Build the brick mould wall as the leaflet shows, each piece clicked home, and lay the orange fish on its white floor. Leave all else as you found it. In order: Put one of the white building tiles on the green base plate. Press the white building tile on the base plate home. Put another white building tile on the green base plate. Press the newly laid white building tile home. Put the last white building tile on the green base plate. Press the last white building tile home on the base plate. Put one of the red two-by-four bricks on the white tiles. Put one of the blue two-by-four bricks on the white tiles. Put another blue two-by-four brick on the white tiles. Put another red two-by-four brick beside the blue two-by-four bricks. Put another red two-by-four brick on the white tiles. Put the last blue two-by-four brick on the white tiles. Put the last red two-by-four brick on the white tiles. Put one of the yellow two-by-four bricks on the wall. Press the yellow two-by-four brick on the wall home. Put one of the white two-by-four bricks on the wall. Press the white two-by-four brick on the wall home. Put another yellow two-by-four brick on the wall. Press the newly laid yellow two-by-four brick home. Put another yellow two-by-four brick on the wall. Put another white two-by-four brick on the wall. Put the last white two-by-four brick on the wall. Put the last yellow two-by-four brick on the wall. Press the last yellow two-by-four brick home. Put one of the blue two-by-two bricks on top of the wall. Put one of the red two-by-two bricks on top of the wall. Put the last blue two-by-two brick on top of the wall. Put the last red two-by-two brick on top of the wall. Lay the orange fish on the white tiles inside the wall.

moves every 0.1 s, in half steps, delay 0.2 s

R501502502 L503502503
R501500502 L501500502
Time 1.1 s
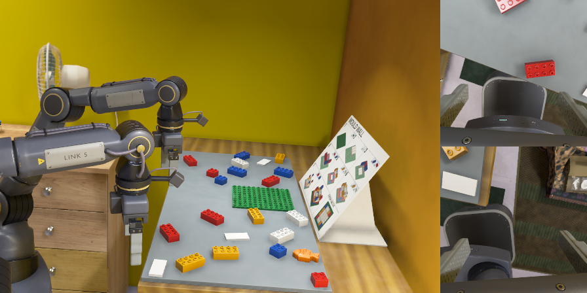C519 R466633475500600500526500404110e398580444 L476625558500600500526500404110e405586576

R501492504e481492493 L501494502e483482502
R501482504e481482493 L501484502e485472502
R501476502e481474493 L503476503e485464500
R502470501e481466495 L503470503e485458500
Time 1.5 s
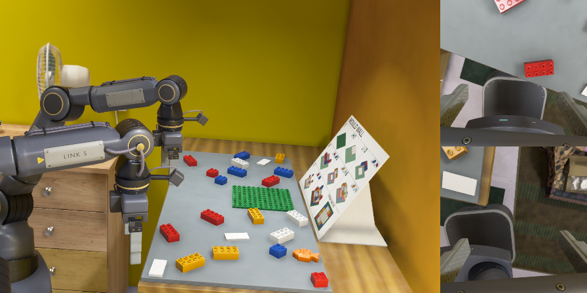C519 R466631475500600500527500404110e398580444 L476624558500600500526500404110e405585576

R504460501e481460495 L504460501e485452500
R503454503e483460493 L504454501e485450500
R501450502e481460493 L502450501e486450498
R501456502e479460492 L501456502e484450500
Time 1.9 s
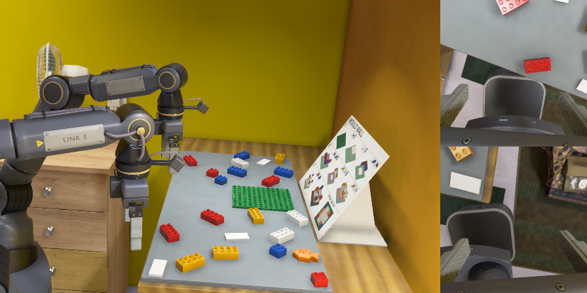C519 R466623475500600500527500404110e398572444 L476616558500600500527500404110e405578576

R501464502e479462492 L503464503e483452502
R503464503e481462493 L503464503e483452502
R501460502e479460492 L503462503e483450502
R501460502e479460492 L503462503e483450502
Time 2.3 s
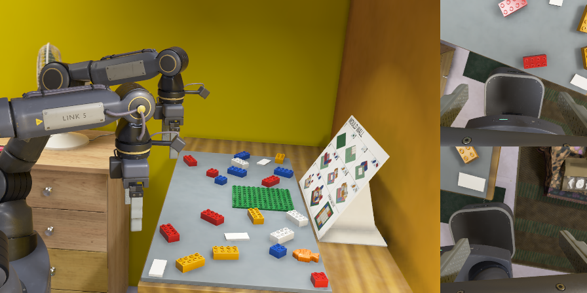C519 R466613475500600500527500404110e398563444 L476606558500600500527500404110e405569576

R501462502e479460492 L503462503e481448501
R503462503e479460492 L502462501e481450501
R503462503e479460492 L502462501e481450501
R501460502e479460492 L503460503e483450502
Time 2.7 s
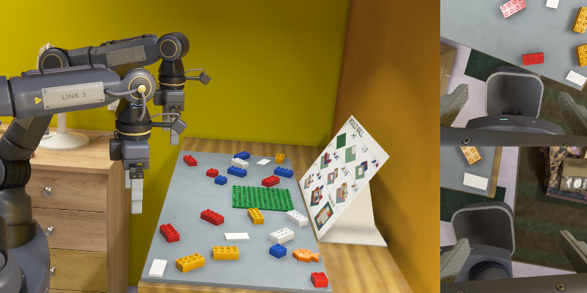C519 R466604475500600500527500404110e398554444 L476597558500600500527500404110e405560576

R501462502e477460492 L503462503e483450502
R501464502e477462492 L503464503e481450501
R501462502e479460492 L503462503e481450501
R503462503e479460492 L503462503e481448501
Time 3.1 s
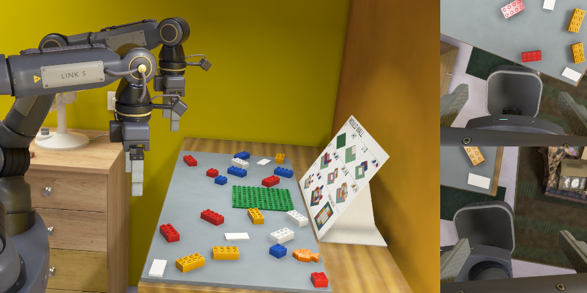C519 R466595475500600500527500404110e398545444 L476587558500600500527500404110e405551576

R503462503e479460492 L503462503e481448501
R501462502e477460492 L503462503e481450503
R501460502e477460492 L503460503e481448503
R501462502e477460492 L503462503e481448501
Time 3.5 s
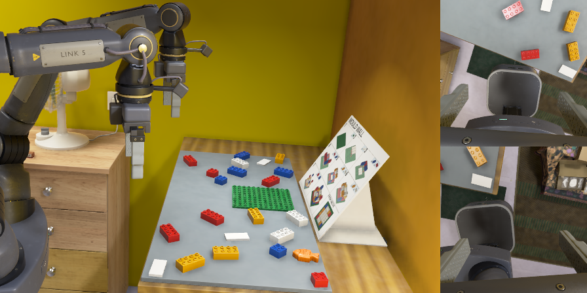C519 R466586475500600500527500404110e399536444 L476578558500600500526500404110e405542575

R503460503e477458492 L504460501e481448501
R503462503e477460492 L502462501e481448503
R503460503e477460492 L503460503e479448502
R501458502e477460492 L503458503e479448501
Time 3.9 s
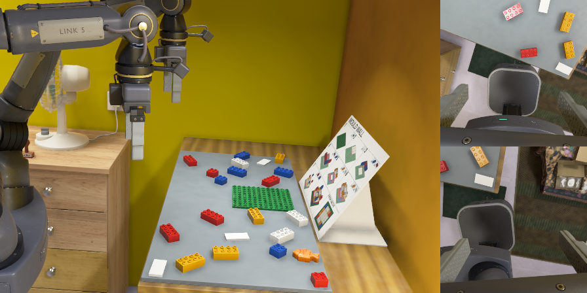C519 R466577475500600500527500404110e399527444 L476569558500600500526500404110e406533576

R501462502e475462491 L503462503e479450501
R501464502e475460491 L503466503e479448502
R503470505e475460491 L503472503e478448504
R503478505e475468491 L503478503e476454504
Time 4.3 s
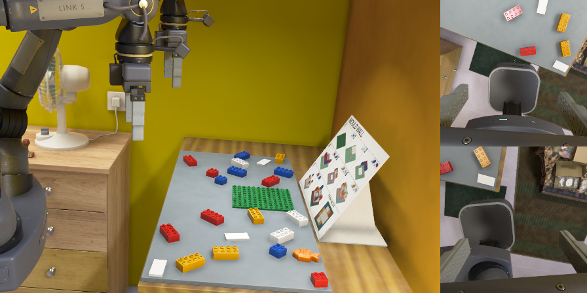C519 R466568475500600500527500404110e399518444 L476560558500600500526500404110e406524575

R503488503e475482491 L503488503e479468502
hold
hold
hold
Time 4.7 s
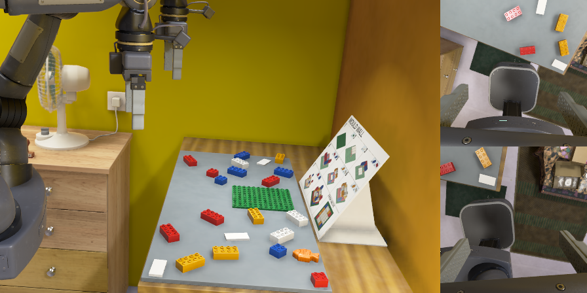C519 R466563475500600500527500404110e399511444 L476556558500600500526500404110e405517576

hold
B501501500
B504505496
B511512490
B518520483
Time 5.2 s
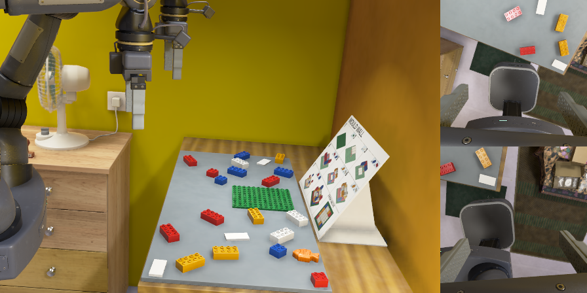C519 R466563475500600500526500404110e399511444 L476556558500600500526500404110e405517576

B525527477
B531533472
B536538467
B540542463
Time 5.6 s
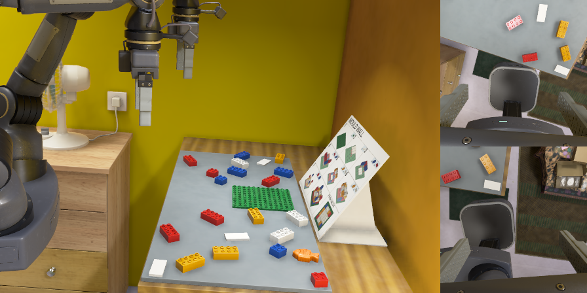C519 R470563482500600500521500402110e401511453 L485556564500600500521500402110e414517584

B544545461
B546547461
B547546463
B546546462
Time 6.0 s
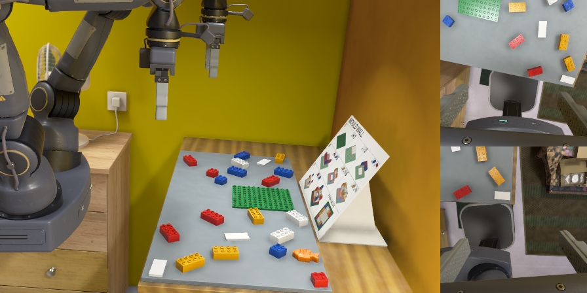C519 R478563495500600500509500400110e405511472 L503557575500600500509500400110e433517600

B542542462
B537539465
B530534471
B524528477
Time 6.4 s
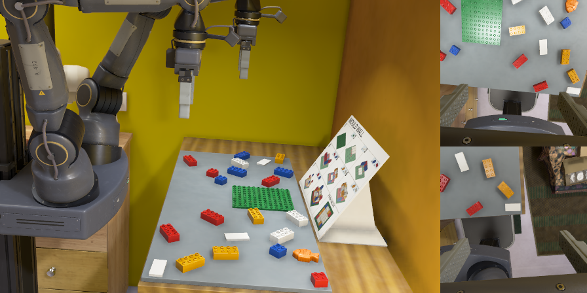C519 R490564503500600500498500400110e411511491 L523556579500600500498500400110e454515616

B517521483
B511514489
hold
hold
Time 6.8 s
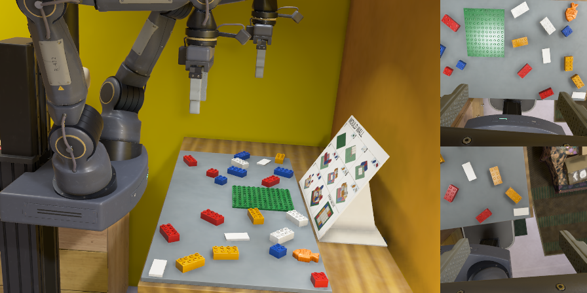C519 R495563509500600500492500400110e416511503 L533556583500600500491500400110e468515625

hold
hold
hold
hold
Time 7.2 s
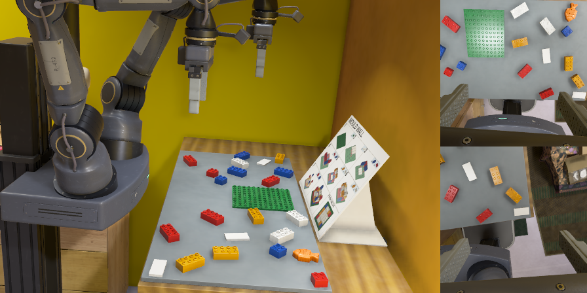C519 R495563509500600500491500400110e417511504 L533556583500600500491500400110e470515626

hold
hold
R494522500500500500470 L501514519500502500470
R488548499 L506530539500504500500
R482574497 L510548561498506499500
